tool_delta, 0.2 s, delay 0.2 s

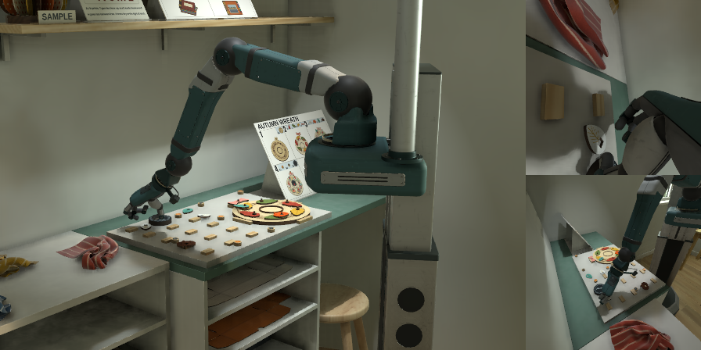R -348 638 2039, 1 90 44, -100 0 1, 24, tips 16 20 106, 17 74 108, 6 44 74. Base. Camera 676, 0 24 97, 100 0 0

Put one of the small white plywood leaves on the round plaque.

R509500519500500500501t500500500i500500500m500500499 B500500500
